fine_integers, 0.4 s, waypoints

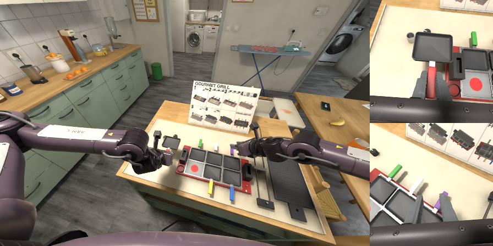R 495 -233 143, 58 27 -77, 42 -91 0, 30. L 433 108 141, 60 -12 -79, -21 -98 0, 15. Base. Head 3 46. Camera 136 4 665, 69 4 -72, 5 -100 0
49546,-23257,14346,-27512,-6104,-10029,2989,43273,10782,14137,28972,-3038,9939,1488,0,0,0,516,8040

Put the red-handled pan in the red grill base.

49546,-23370,14343,-27508,-6105,-10035,2989,35341,-808,12276,29098,-3227,9503,0,-6,-4,-1,533,8040
